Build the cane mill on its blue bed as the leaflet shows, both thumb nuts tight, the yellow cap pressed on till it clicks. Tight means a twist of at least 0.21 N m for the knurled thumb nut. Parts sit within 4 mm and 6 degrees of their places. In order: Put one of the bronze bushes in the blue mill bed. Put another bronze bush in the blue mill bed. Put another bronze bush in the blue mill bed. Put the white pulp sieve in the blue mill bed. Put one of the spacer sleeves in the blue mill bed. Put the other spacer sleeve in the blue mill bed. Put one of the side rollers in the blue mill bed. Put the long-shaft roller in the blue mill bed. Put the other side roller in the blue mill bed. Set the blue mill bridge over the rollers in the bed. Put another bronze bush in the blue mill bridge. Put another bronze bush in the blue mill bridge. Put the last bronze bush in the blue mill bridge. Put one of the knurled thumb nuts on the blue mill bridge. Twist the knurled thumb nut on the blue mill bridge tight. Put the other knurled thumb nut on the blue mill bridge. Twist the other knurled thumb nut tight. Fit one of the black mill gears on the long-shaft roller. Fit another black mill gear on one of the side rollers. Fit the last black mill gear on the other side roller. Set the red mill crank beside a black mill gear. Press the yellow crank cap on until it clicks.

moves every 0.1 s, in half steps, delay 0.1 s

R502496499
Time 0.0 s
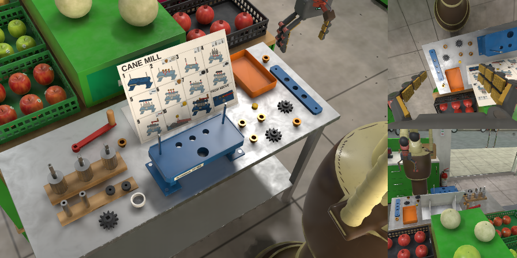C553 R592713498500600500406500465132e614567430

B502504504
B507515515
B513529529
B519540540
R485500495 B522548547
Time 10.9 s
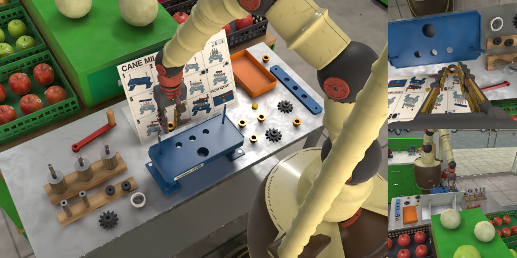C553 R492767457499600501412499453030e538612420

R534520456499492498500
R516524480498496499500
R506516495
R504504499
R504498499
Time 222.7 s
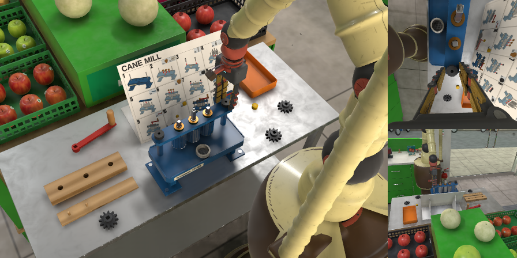C553 R535752472500600500428500569039e568599419

R502496499500382500500
R502496499500382500500
R502496499500384500500
R502498499500384500500
R502498501500382500500
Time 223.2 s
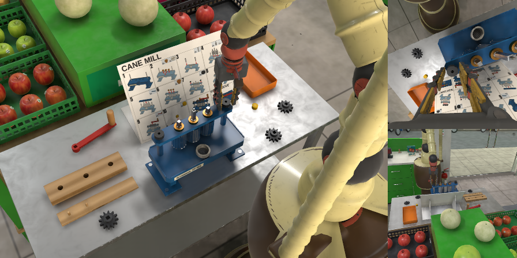C553 R535752472500600500406500467039e568598419

R502498501500382500500
R504496499500384500500
R504496499500384500500
R502496499500382500500
R502498499500382500500
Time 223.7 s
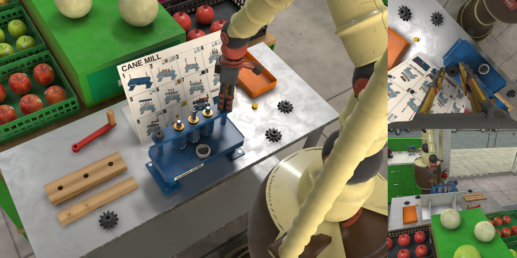C553 R535752472500600500487500401039e568599420

R502498499500382500500
R502498501500384500500
R502496501499384502500
R502496499499382502500
R502496499502382501500
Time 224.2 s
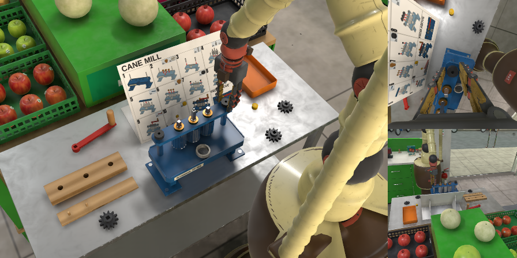C553 R535752472500600500583500444039e568599420

R502498499502382501500
R502498499500390500487
R502498499500428500500
R502496501500470500500
R502496499500492500500
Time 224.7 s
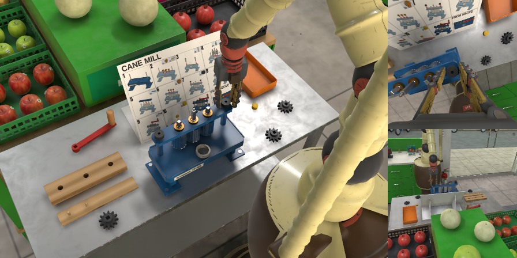C553 R535752472500600500596500528039e568599419

hold
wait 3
R504496499500500500495
hold
hold
R504498499500546500500
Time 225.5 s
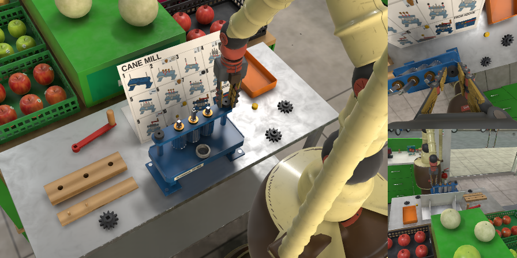C553 R535752472500600500596500529030e568599419

R504498499500592500500
R504498499500608500500
R504498499500608500500
R504498499500608500500
R502496499500610500500
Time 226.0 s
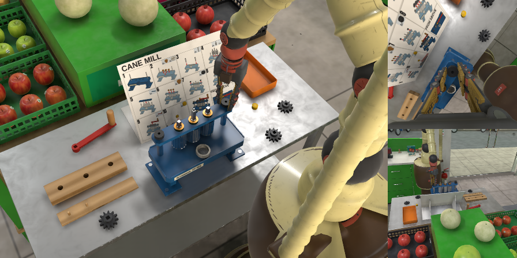C553 R535752472500600500586500449030e568599419

R502496499500610500500
R502496499500608500500
R502496499499608502500
R502498501499610502500
R502498501500610500500
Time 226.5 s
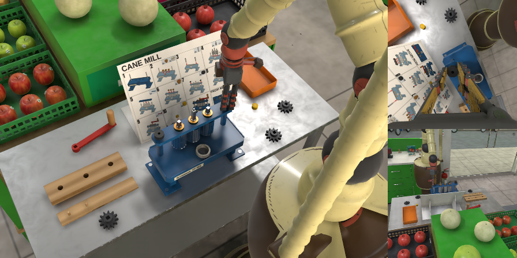C553 R535752472500600500501500400030e568599419

R502496501500604500500
R500496500500578500500
R502496501500552500500
R502496501500538500500
R502496501499536502500
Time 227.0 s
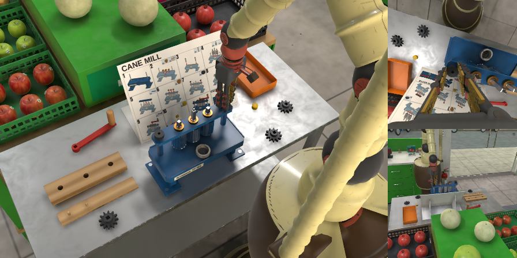C553 R535752472500600500433500426029e568599420

R502496501501536502500
R502496501502540501500
R501496502500566500500
R501496502500594500500
R501496502502606501500
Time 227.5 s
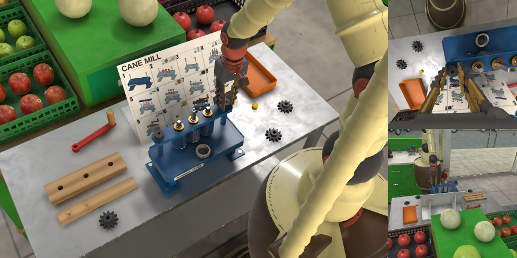C553 R535752472500600500409500458029e568599420

R501496502502608501500
R501496502502608501500
R501496502502610501500
R501496502502610501500
R501496502502608501500
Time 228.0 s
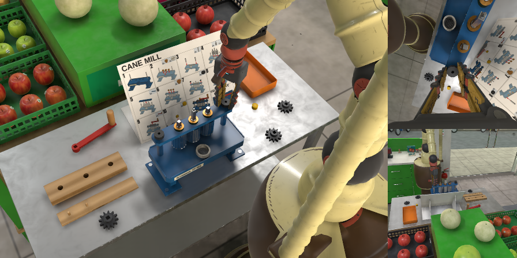C553 R535753472500600500416500554029e568599420

R503496503502608501500
R503496503500610500500
R503496503500610500500
R503496503502604501500
R503496503502578501500
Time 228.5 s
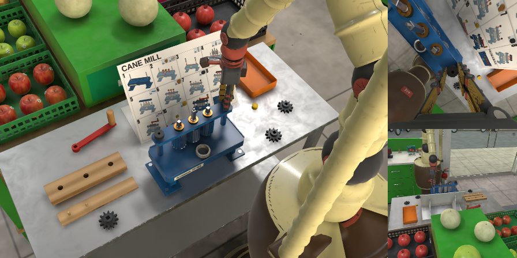C553 R535753472500600499512501599029e568599420

R503496503502552499500
R504496501501538498500
R504496501500536500500
R504496501502536501500
R504496501502534501510
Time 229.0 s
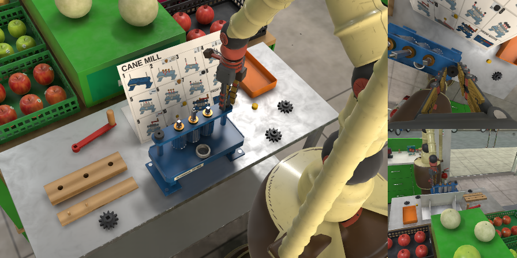C553 R535753472500600500556500583029e568599420

R504496501500524500500
R504496501500512500500
R504496501500504500500
hold
hold
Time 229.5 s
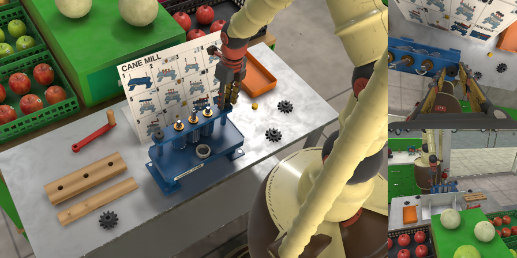C553 R535753472500600500568501573037e568599420

hold
hold
hold
R502498499502452501500
R504498499502404501500
R504496499500384500500
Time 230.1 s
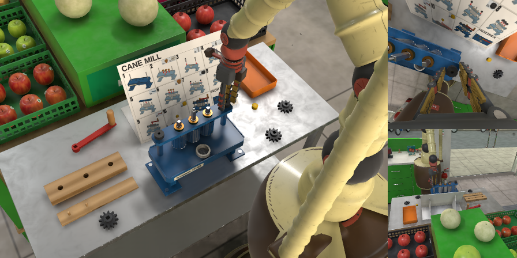C553 R535753472500600500548500587039e568599420

R502496501500384500500
R502498501500384500500
R502498499500382500500
R502496499500382500500
R502496499500384500500
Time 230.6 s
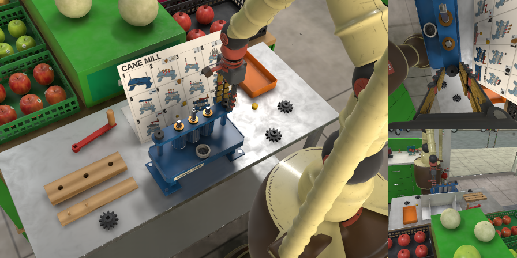C553 R535753472500600500444500583039e568599420

R502496499500384500500
R502498499500384500500
R502498499500384500500
R502498499500382500500
R504496501500382500500
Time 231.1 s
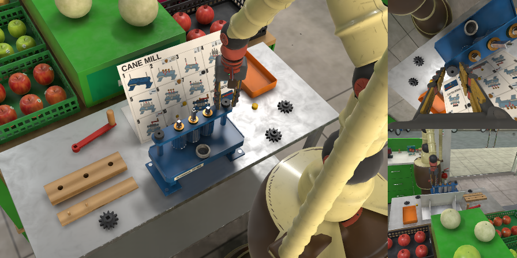C553 R535753472500600500401500489039e568599420

R504496501500384500500
R502496499500384500500
R502498499500382500500
R502498499500382500500
R502498499500384500500
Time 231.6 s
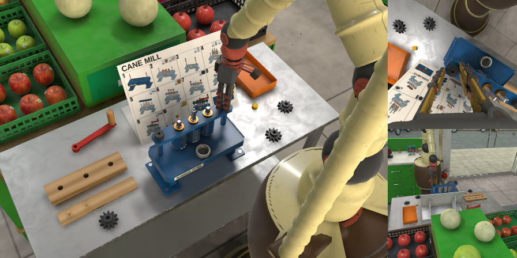C553 R535753472500600500465500406039e568599420

R502496501500384500500
R502496501500384500500
R502496499500384500500
R502498499500382500500
R502498499500382500500
